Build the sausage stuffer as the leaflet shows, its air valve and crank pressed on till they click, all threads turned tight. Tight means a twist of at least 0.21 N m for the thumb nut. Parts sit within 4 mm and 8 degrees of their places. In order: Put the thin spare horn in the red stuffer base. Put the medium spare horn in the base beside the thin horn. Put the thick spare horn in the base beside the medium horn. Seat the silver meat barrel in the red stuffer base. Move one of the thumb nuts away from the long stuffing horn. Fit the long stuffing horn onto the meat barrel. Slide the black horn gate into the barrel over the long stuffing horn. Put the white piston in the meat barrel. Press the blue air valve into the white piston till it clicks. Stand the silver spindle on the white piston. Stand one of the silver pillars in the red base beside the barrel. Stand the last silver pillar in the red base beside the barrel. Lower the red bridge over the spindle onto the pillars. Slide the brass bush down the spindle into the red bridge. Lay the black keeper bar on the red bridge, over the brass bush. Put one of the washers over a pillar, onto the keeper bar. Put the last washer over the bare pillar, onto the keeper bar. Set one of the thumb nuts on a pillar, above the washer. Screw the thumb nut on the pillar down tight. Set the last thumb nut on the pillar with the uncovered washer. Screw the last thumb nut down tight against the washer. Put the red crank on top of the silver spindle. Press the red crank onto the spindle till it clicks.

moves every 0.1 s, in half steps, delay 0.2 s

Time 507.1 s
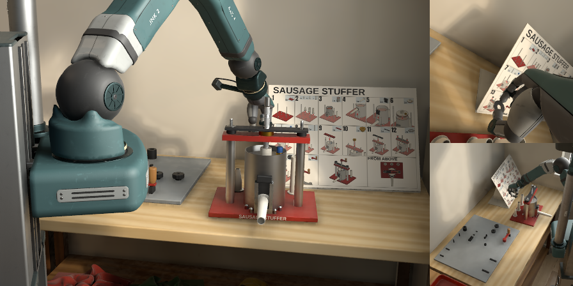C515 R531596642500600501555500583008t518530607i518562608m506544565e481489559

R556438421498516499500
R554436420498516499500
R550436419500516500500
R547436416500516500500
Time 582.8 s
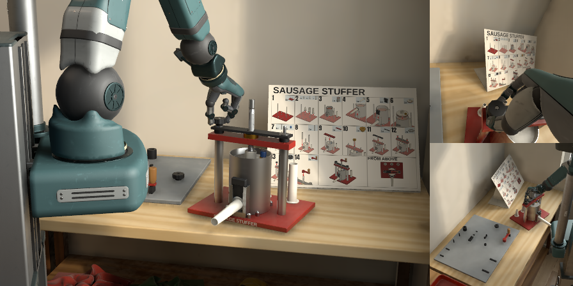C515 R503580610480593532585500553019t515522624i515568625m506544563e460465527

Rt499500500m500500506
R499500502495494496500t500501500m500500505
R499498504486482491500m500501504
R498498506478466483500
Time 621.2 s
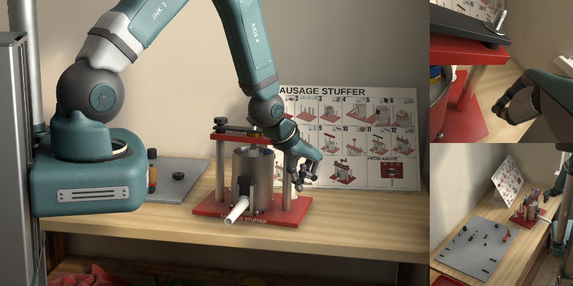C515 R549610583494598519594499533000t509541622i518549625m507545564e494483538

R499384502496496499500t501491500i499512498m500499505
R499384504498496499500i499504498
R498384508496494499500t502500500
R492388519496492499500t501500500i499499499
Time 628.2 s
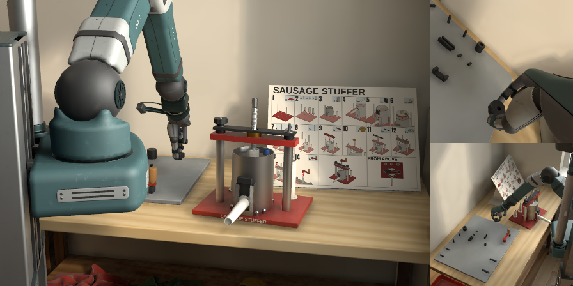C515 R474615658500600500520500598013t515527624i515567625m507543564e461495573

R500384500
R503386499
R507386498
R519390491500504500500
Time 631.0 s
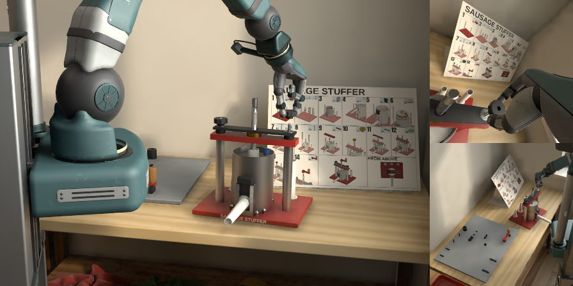C515 R543571598500600500574500567014t515527624i515567625m507544563e471468528

hold
R502506501499498497500
R502512501497494497500
R502516501497492497500
R502516501497494497500
R500518500499496497500
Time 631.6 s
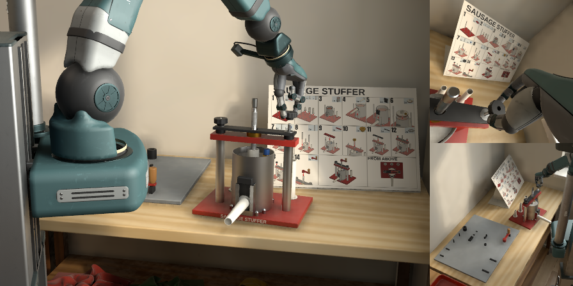C515 R543573598501600499573500568014t515527624i515567625m507544563e472468528

R500518500
R498520499
R500524500
R502514501
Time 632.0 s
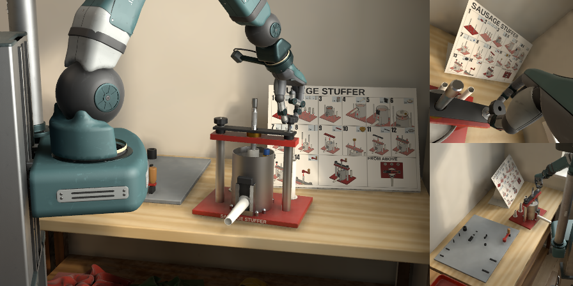C515 R544575598503600498571500571014t515527624i515567625m507544563e473469529

hold
hold
hold
Rt501512497i501489497m500501500
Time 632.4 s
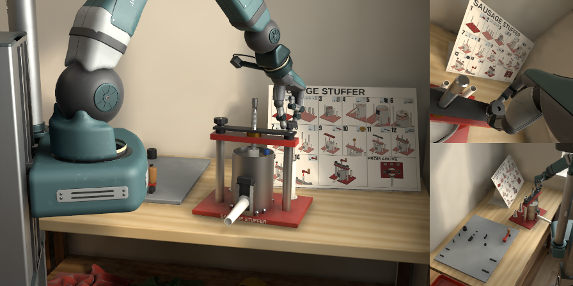C515 R544578598503600498571500571014t516526624i516566625m507544563e474470531

Rt500504499i500496499m500501500
Rt500499500i500501500m500499500
Rt500497500i500503500m500499500
Rt500495500i500505500
Rt500490500i500511500m500499505
Rt500492500m500500506
Rt500495500i500506500m499501507
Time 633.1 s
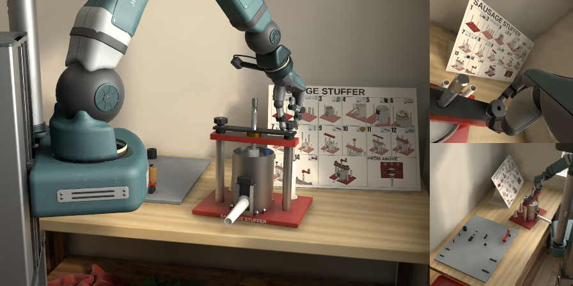C515 R544579598503600497571500571020t516522624i515570625m507544563e474470531

Rm499500506
Rm500500505
hold
Rm500500502
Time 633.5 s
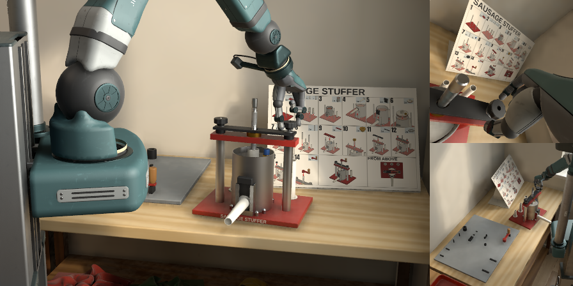C515 R544579598503600497571500571031t515515624i515578625m506544572e474470531

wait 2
R497500497505502497500
R495500496509506497500
R494498494512508495500
R495498494512508495500
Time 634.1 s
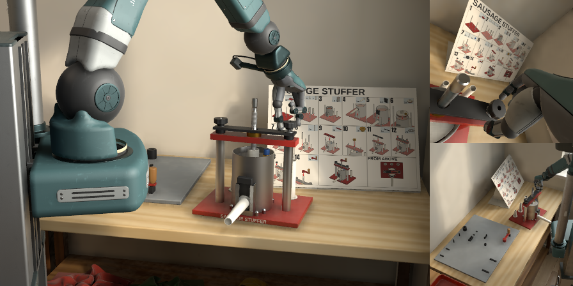C515 R543579598504600499571498570031t515515624i515578625m506543574e474469530

R490500491508504496500
R488502486
R493500481500502500500
R503500478500504500500
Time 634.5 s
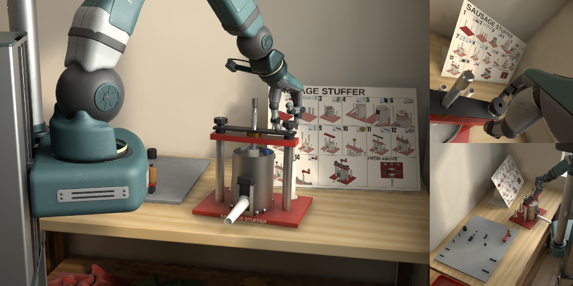C515 R542579597506600506574491567031t515515624i515578625m506543574e472468529

R504500474500506500500i500497500
R499500470i500495500
R492500470i500494500
R487500475500502500500i500493500
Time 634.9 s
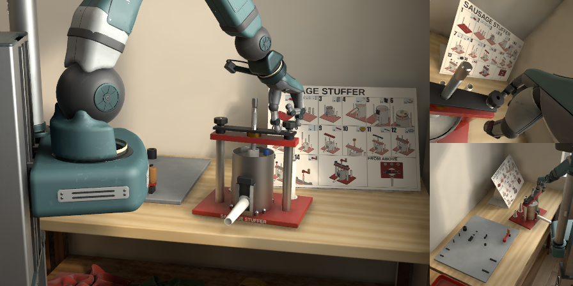C515 R542579593507600506576491565033t515515624i515583625m506543574e471467527

R481500480i501492500
R477500487i501492500
R475502494497496501500
R475500501
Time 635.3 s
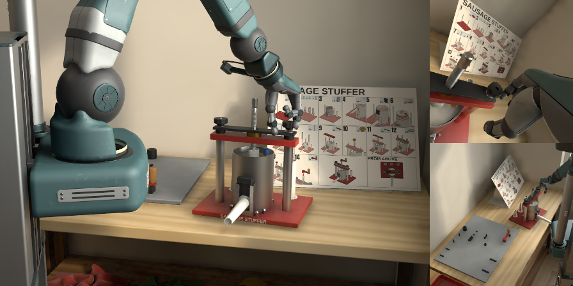C515 R539579588507600506577491564031t515515624i514579625m506543574e469466524

R477502507500494500500i501499500
R479500512500494500500i500502500
R484500518500494500500i500504500
R488500524500494500500
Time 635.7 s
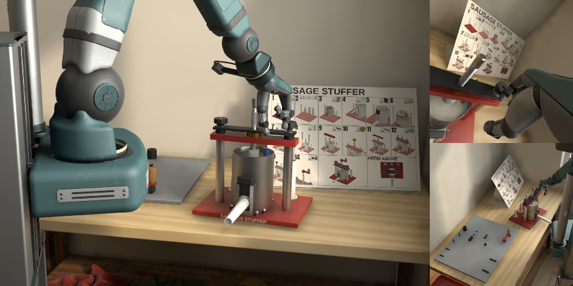C515 R534579588507600506575491566029t515515624i515574625m506543574e467465523

R494500527
R502500528500496500500i500504500
R509500526i500504500
R514502523i499505500
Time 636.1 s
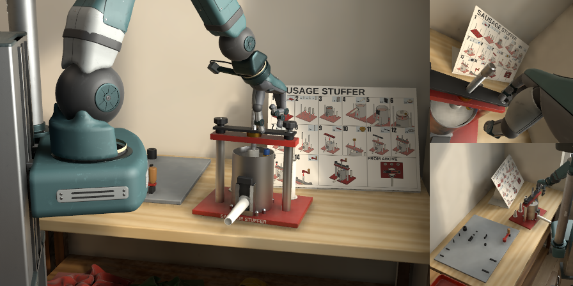C515 R532579592507600506572491569029t515515624i515575625m506543574e466466524

R517500518i499505500
R521500513i499505500
R525500506500502500500i499506500
R525502499500504500500i499503500
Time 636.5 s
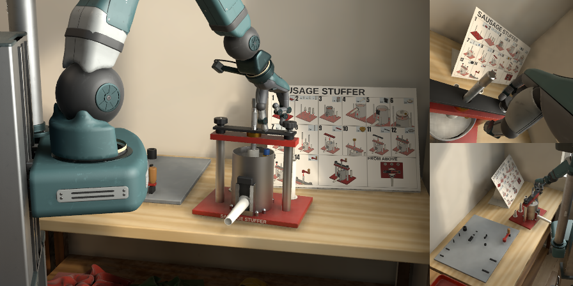C515 R535579597506600506571491569030t515515624i516577625m506543574e469467527

R523500493500506500500
R519500487500506500500i500498500
R512500489i500497500
Ri500496500
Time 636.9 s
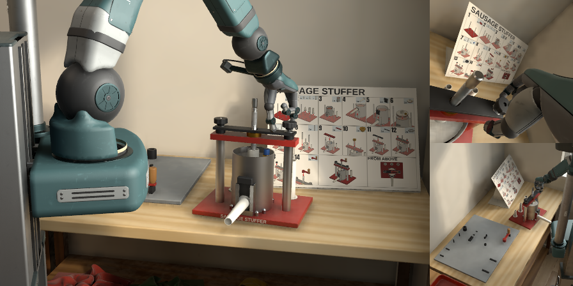C515 R540579597506600506573491567032t515515624i515582625m506543574e471468528

Ri500495500
Ri500495500
R501498496i500495500
R504498487500502500500i500495500
R507498477500506500500i500494500
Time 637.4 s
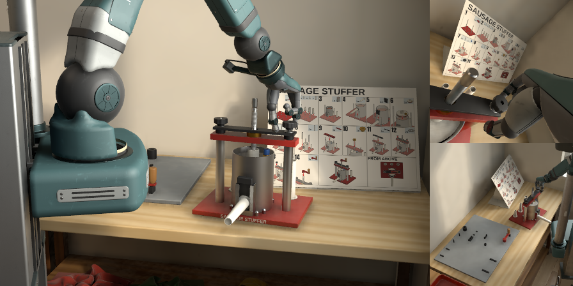C515 R541579596506600506574491567032t515515624i515581625m506543574e472468528

R505498470
R499500468500504500500i501492499
R492500472500504500500
R487500475i501492499
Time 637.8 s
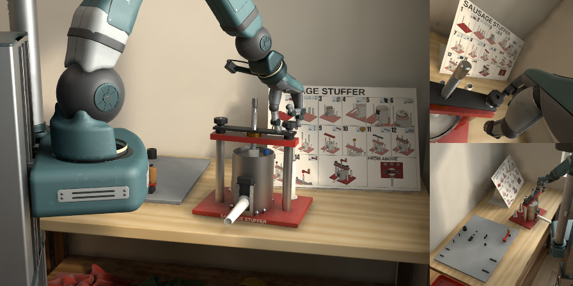C515 R542579592507600506576491565032t515515624i515581626m506543574e471467527

R481500480i501493500
R477500487
R476500495500498500500i500499500
R477500501500496500500i500503500
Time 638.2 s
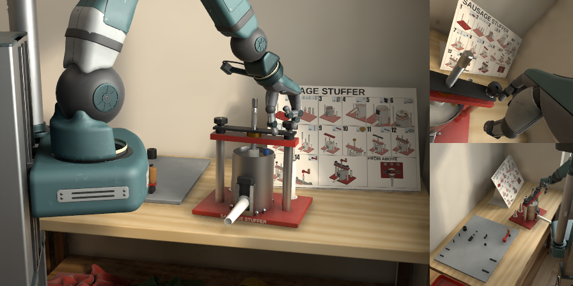C515 R539579588507600506577491563028t515515624i515574625m506543574e469466524

R477500506500494500500i500505500
R479500512500494500500
R484500518500494500500i500504500
R488500524500494500500
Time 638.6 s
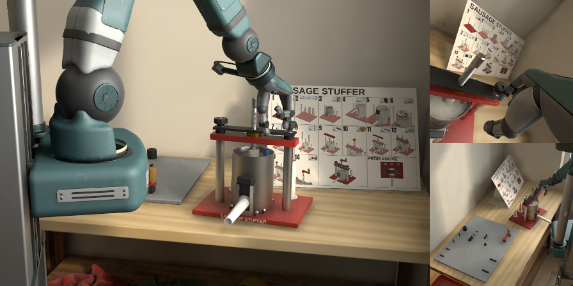C515 R535579588507600506575491566029t515515624i516576625m506543574e467465523

R496500528500494500500
R501502530i500505501
R508502528499498502500i499506501
R515502526i499507501
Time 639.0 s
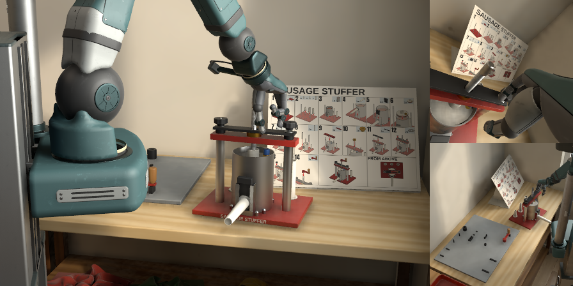C515 R533579592507600506572491569029t515515624i516575625m506543574e466466524

R521500521i499508500
R525500514
R525500506501502498500i499506500
R526500498500504500500i498504500
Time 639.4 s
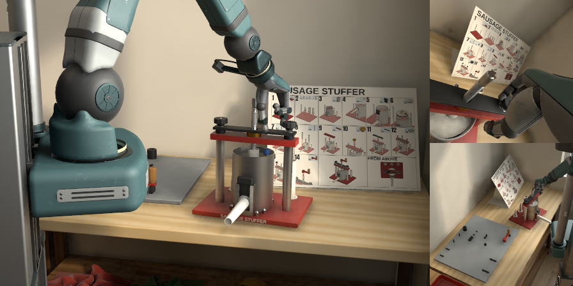C515 R535579596506600506572492569030t515515624i516577626m506543574e469467527

R524500491500506500500
R521500486500506500500i499499500
R516500482500506500500i501496500
R511500478500506500500i501495500
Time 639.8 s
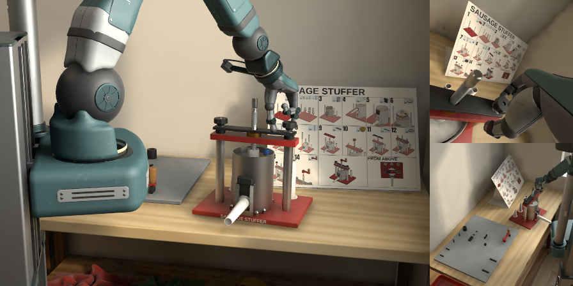C515 R540579596506600506574492567033t515515624i514584626m506543574e471468528

R506500475i501495500
R500500473500504500500
R492500472i501494499
R487500475500502500500
